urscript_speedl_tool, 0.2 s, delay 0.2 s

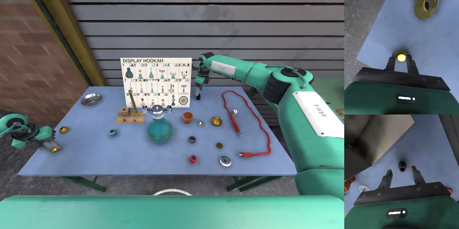R 183 476 639, -1 100 0, 50 0 86, 55. L -570 520 247, 0 100 0, 87 0 50, 30. Base. Head 0 48. Camera 545, 0 75 67, 100 0 0

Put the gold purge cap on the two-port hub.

speedl(in_tool([0.000, 0.000, 0.000, 0.00, 0.00, 0.00]), a=5) # right
rq_move(127) # right
speedl(in_tool([-0.018, 0.064, -0.129, 0.00, -0.01, -0.10]), a=5) # left
rq_move(255) # left
set_base([0.000, 0.000, 0.00])
set_head([0.00, 0.00])
